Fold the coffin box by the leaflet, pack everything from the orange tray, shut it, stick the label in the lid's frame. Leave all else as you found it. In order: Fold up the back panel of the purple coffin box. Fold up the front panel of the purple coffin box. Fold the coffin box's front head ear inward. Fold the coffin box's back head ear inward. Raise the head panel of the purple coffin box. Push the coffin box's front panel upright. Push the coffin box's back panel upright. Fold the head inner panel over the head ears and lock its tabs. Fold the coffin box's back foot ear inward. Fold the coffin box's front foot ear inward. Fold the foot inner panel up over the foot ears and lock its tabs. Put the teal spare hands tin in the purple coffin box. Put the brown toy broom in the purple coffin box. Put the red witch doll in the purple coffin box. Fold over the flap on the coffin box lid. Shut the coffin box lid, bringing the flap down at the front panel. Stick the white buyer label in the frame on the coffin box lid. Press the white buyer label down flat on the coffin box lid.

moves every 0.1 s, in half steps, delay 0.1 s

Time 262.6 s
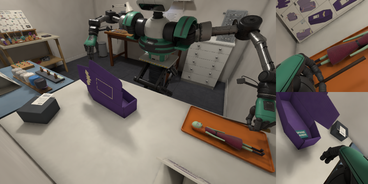C537 R426583468500600500482500402080t516500625i524594625m507595625r490540566l478539559e441532575 L625607335500600500533500594000t518464606i519447607m506455563r490458556l478458551e647526433

L433452517500508500500
L411440524500510500500
L404444529500510500500
L401454531502510499500
L399466532503510500500
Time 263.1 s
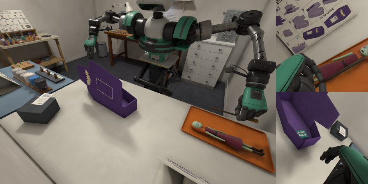C537 R426583468500600500482500402080t516500625i524594625m507595625r490540566l478539559e441532575 L605595340501600500541500591000t518464606i519447607m506455563r490458556l478458551e646519435

L397478532503510500500
L394488532503510500500
L393496534503510498500e492512469
L393498534503510498500e491524462
L392498536503510500500
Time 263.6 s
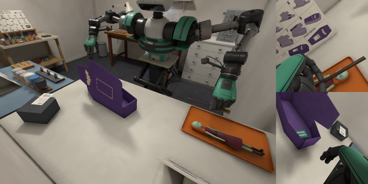C537 R426583468500600500482500402080t516500625i524594625m507595625r490540566l478539559e441532575 L578592349502600502548497588000t518464606i519447607m506455563r490458556l478458551e644521429

L393498534503510500500
L395500536504510499500
L393500534503510498500
L393500534503510498500
L392498536502510499500
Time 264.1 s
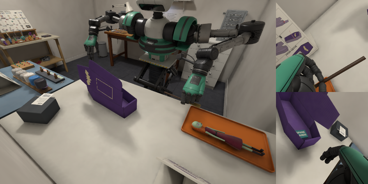C537 R426583468500600500482500402080t516500625i524594625m507595625r490540566l478539559e441532575 L552592358504600505556494583000t518464606i519447607m506455563r490458556l478458551e639533414

L393500534503510500500
L393500534503508500500
L395500536503508498500e415584433
L393500537503510498500e406578440
L393500540502510499500e397568449
